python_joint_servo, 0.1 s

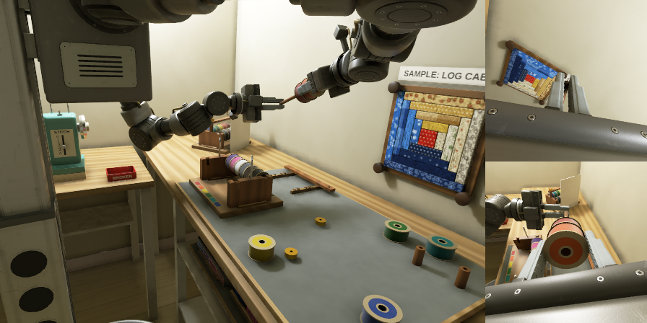R joints 89 63 -100 111 -14 25 -120, 537 -192 1158, 23 91 -34, 96 -15 24, 57. L joints 23 3 -62 111 53 -35 -78, 580 -10 1091, 97 -25 0, 9 33 94, 9. Torso joints 828. Base. Camera -32 -771 1206, 51 80 -31, 85 -52 4
right.servo_j([1.551, 1.101, -1.745, 1.931, -0.248, 0.442, -2.091])
right.gripper.move(0.057)
left.servo_j([0.398, 0.059, -1.076, 1.929, 0.928, -0.606, -1.364])
left.gripper.move(0.009)
torso.move(0.828)
base.move(0.000, 0.000, 0.000)

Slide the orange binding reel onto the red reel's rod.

right.servo_j([1.536, 1.073, -1.741, 1.930, -0.238, 0.415, -2.090])
right.gripper.move(0.076)
left.servo_j([0.397, 0.058, -1.076, 1.930, 0.930, -0.605, -1.366])
left.gripper.move(0.000)
